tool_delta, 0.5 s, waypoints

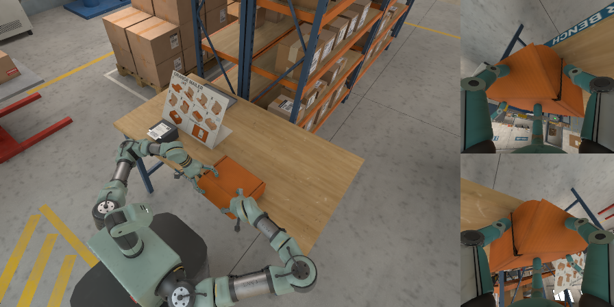R 38 1086 610, -16 83 54, -76 -45 47, 98, tips 0 -56 146, 50 29 147, -50 28 147. L -102 1084 739, 53 84 -8, -56 42 71, 97, tips 0 56 147, 49 -30 146, -49 -27 147. Base. Camera 1952, 1 76 64, 100 -1 0

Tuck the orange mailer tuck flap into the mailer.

R499496506507490495484t500501500i497495500m502496500 L499503504493489505497t500499500i499504501m501499500 B500500500
